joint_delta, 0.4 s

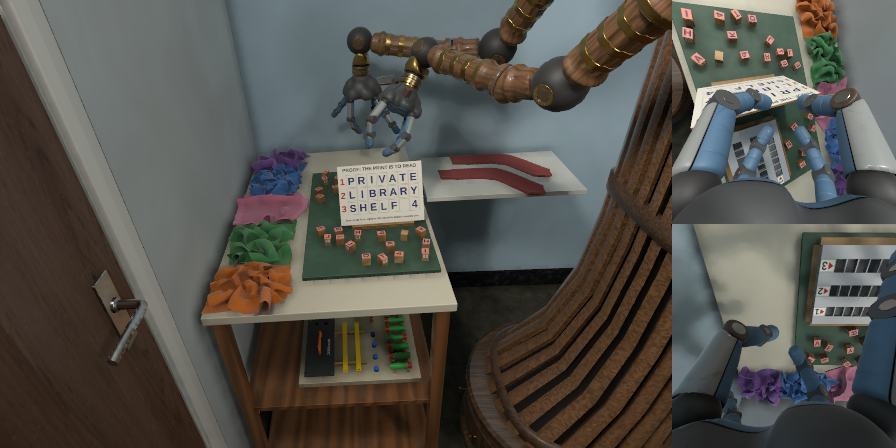R joints 75 38 -67 85 35 -100 -55, 601 -585 942, 0 0 -100, 66 75 0, 28, tips 0 -24 179, 146 0 158, 0 24 179, -146 0 158. L joints -73 39 21 60 -53 -99 -90, 554 -282 997, 48 43 -77, 58 50 64, 55, tips 0 38 179, 37 0 179, 0 -37 179, -37 0 179. Torso joints 556. Base. Camera 575 835 1484, 9 -83 -55, -100 -6 -8

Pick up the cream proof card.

Ri499500499m500500499r501500499 L504479498492505515512501t500500500i500500500m500500500r500500500 B500500500
